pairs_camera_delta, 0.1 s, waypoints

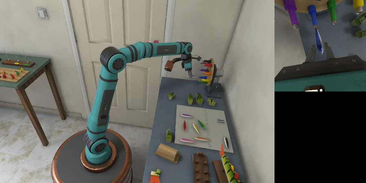R 400 -123 1415, 32 79 52, -20 60 -78, 29. Base. Camera 875, 0 -79 -61

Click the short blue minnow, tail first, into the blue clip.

position x=+0 y=+0 z=+0 rotation rx=-0.6 ry=+0.1 rz=+0.5 | base forward=+0 left=+0 turn_left=+0.0
